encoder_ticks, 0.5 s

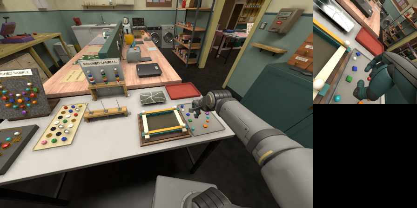R joints -31 -21 -25 119 -12 42 4, 441 24 113, 1 0 -100, 99 11 1, 14, tips 14 21 90, 14 58 92, 6 37 62. Torso joints 407. Base. Head 8 42. Camera 38 171 528, 73 10 -68, 14 -99 0
1696,1814,1766,3404,1917,2523,2096,14,14,21,90,14,58,92,6,37,62,407,0,0,2048,2139,2525

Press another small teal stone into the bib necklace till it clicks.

1630,1785,1611,3560,2008,2381,1843,14,14,21,90,14,58,92,6,37,62,407,0,0,2048,2139,2525
